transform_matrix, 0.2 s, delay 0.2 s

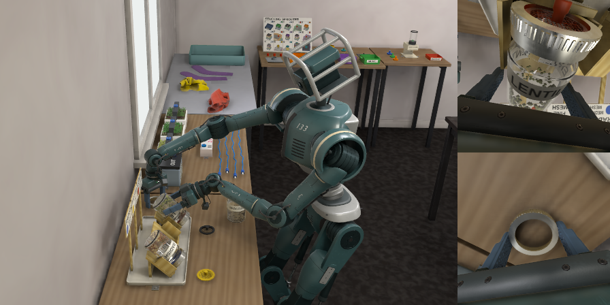R 600 -313 15, 0 0 -100, 83 56 -1, 73. L 585 -107 114, 91 -7 -42, 13 98 12, 96. Base. Camera 848 1614 1193, -26 -86 -44, -96 27 2
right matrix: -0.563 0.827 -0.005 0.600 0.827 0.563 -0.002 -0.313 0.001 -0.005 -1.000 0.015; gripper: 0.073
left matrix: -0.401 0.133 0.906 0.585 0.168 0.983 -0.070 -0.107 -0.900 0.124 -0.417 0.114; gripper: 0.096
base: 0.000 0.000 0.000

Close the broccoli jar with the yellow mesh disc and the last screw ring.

right matrix: -0.563 0.827 -0.004 0.600 0.827 0.563 -0.002 -0.313 0.000 -0.005 -1.000 0.014; gripper: 0.062
left matrix: -0.406 0.133 0.904 0.536 0.169 0.983 -0.069 -0.091 -0.898 0.125 -0.422 0.139; gripper: 0.057
